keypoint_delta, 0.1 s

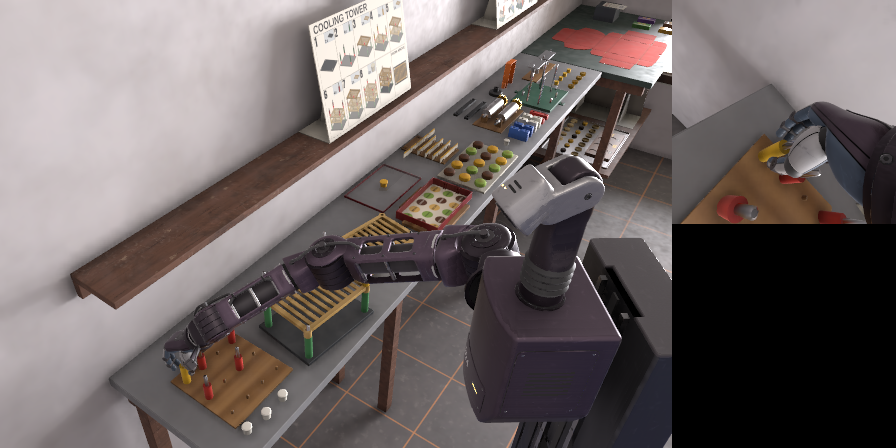R -328 1038 822, 0 100 0, -90 0 44, 28, tips 12 19 105, 20 60 105, 5 59 105, -8 34 55, -18 32 50. Base. Camera 1090, 0 61 79, 100 -1 0

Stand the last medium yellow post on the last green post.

R500500500492500505509500497t500506500i499496500m500495500r500500499l500500500
